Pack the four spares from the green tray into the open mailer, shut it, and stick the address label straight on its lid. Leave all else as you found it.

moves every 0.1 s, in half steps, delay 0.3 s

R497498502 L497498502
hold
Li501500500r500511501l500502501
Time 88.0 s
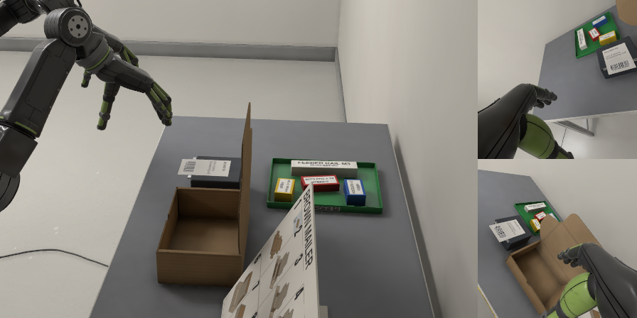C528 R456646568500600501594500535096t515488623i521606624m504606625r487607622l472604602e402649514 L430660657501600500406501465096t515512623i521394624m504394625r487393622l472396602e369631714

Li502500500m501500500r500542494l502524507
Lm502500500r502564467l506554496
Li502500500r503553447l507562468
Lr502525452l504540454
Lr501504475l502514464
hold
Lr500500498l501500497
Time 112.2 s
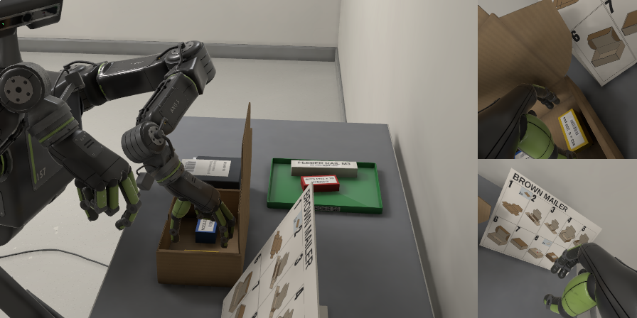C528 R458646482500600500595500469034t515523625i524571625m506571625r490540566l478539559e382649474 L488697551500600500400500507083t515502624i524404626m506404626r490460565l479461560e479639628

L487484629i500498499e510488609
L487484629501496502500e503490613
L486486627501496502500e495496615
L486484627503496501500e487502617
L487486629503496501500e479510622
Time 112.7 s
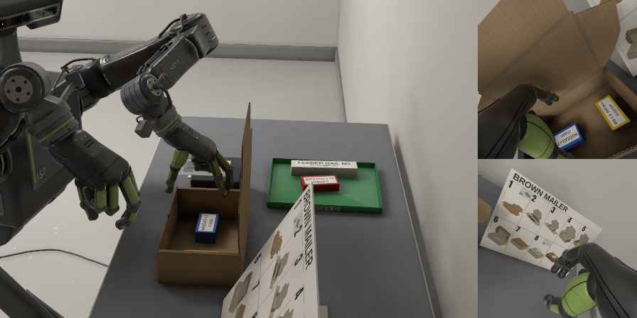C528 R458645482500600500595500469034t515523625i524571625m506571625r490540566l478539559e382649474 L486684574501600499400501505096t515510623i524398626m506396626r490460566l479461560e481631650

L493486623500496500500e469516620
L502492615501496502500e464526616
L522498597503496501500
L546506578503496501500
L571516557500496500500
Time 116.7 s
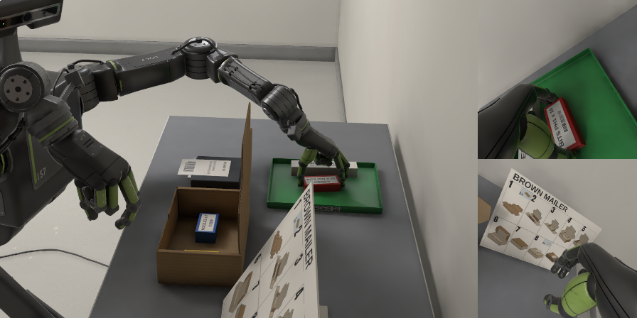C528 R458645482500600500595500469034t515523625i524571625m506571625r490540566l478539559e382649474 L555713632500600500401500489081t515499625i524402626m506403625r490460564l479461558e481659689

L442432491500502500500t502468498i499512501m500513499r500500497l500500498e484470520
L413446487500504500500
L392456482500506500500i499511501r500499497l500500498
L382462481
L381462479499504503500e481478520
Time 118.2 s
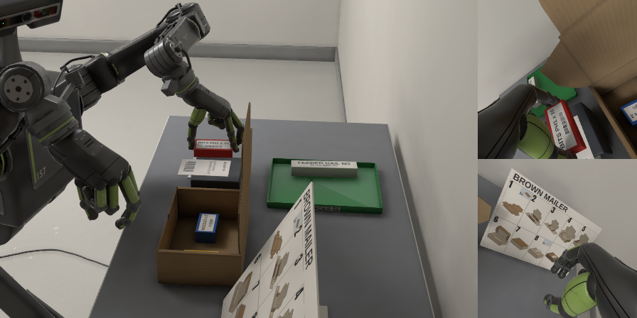C528 R458645482500600500595500469034t515523625i524571625m506571625r490540566l478539559e382649474 L490682614501600500400501500081t515501624i524404627m506407626r490457556l478459551e475636690

L473506410498506501500e508484399
L501516412e508500411
L532524414498502501500
L553532411
L568538409500502500500
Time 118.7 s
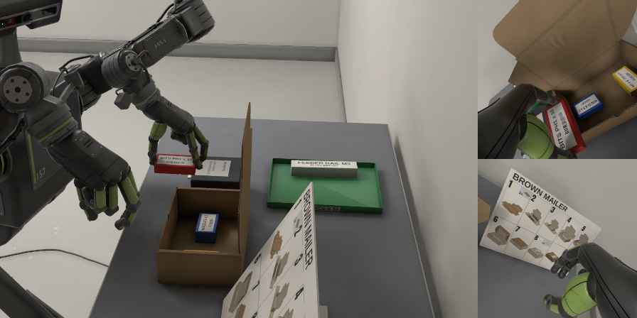C528 R458646482500600500595500469034t515523625i524571625m506571625r490540566l478539559e382649474 L474680589500600500400500505081t515501624i524404627m506407626r490457556l478459551e478626662

L568536416499502498500
L543520451
L516506484t503467498i499510501
hold
hold
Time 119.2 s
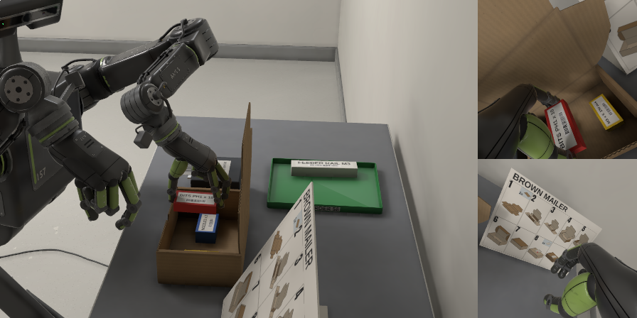C528 R458646482500600500595500469034t515523625i524571625m506571625r490540566l478539559e382649474 L487689565500600501400499506081t515501624i524404627m506407626r490457556l478459551e481634642

hold
hold
L497526504e503508496
L496554505e508522493
L497574504e512536489
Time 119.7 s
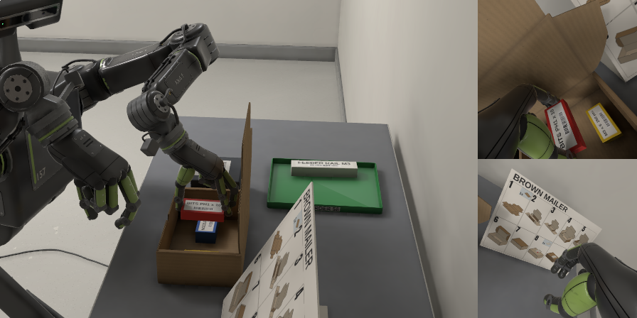C528 R458645482501600500595500469034t515523625i524571625m506571625r490540566l478539559e382649474 L489690563500600500400500507081t515501624i523404627m506407626r490457556l478459551e481635640

L499578503e511538487
L497570504e509534488
L497552504t501475500i499507501m500509499
L498534501t500491501i500502501m500503500
L499518503t500501500i500499500m500499500
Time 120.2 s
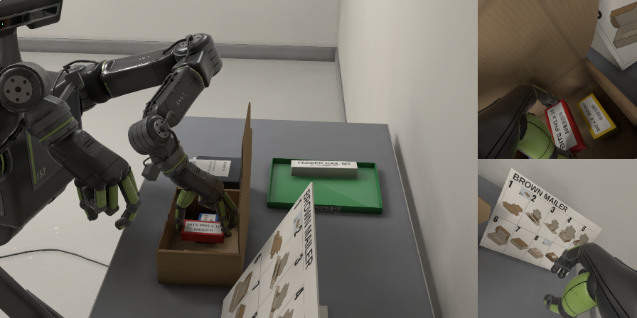C528 R458646482500600500595500469034t515523625i524571625m506571625r490540566l478539559e382649474 L489705563500600500400500507081t515501624i523404627m506407626r490457556l478459551e483641638

L499506503t500503500i500498500m500497500
Lt500503500m500496500
hold
hold
hold
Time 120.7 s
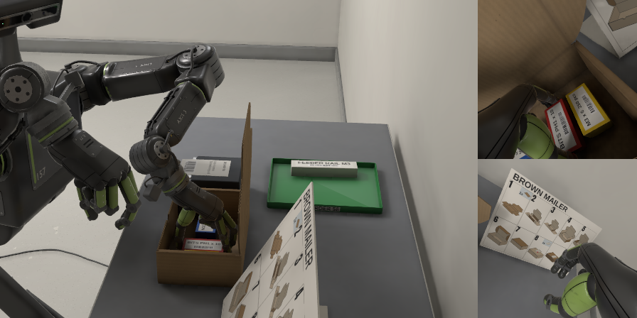C528 R458645482500600500595500469034t515523625i524571625m506571625r490540566l478539559e382649474 L489714563500600500400501507085t515504624i523403627m506405626r490457556l478459551e485646637

hold
L497498504
hold
L497498504i501498499
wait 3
L499448503i500497499
L499396503t500493500i500492497m500504499r500503510l501502509e485446515
L499376507500498500500t500499500m500510499e481436520
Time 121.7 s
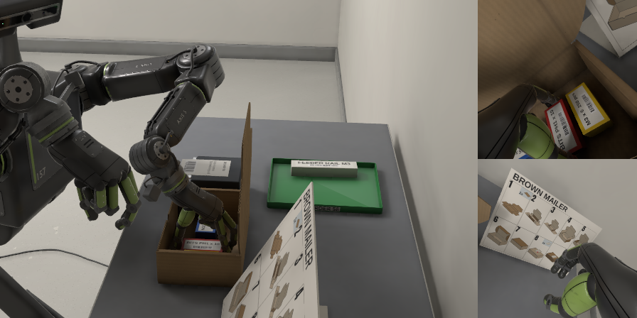C528 R458646482500600500595500469034t515523625i524571625m506571625r490540566l478539559e382649474 L489714563500600500400500507088t515506624i524403627m506402626r490457556l478459551e485646637

L499386519500494500500i500492498m500511499e481444524
L504412553500482500500m500512500r500500503e488456541
L508440589501470502500m500512500e494468563
L509456611501462502500t501487501i500504501m500503500r500500499l500500499e494474576
L509462619500460500500t500494500i500504500m500503500r500500501l500501500e479460582
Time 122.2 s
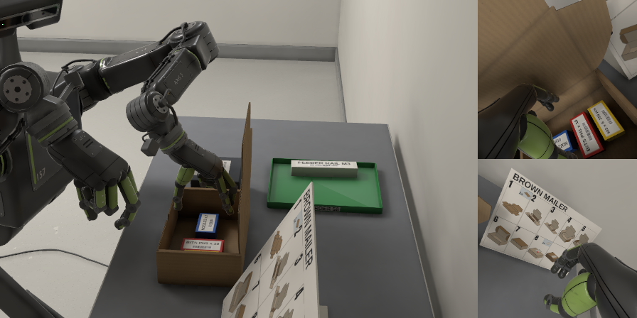C528 R458645482501600500595500469034t515523625i524571625m506571625r490540566l478539559e382649474 L489689566501600500400501503084t515504624i524399626m506412625r490460565l479461559e481634641

L510462620500460500500t500488500i500510500m500503500r500500501l500501500e463442585
L509460619502460499500t500491499r500500501l500500501e457446583
L509460619503458501500t500489500e451452580
L511464618501458502500t500496500i500507499e443456578
L519470613500458500500t500496500i500511500e451474573
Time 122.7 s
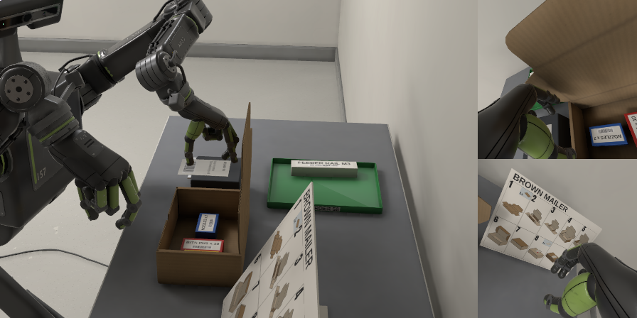C528 R458645482500600500595500469034t515523625i524571625m506571625r490540566l478539559e382649474 L492677596500600499405500469066t515494624i523406627m506421625r490460566l479462560e476623662

L527478606502460499500t500497500i500511500e472498564
L544496592503460501500t500501500i500505500e491514546
L561512576501460502500t501488499i500503500m500506499r500500498l500500498
L579528559501460502500t500498500i500504500m501500500r500500499l500500499
L592540545502462499500t500492499i500505499m500503499
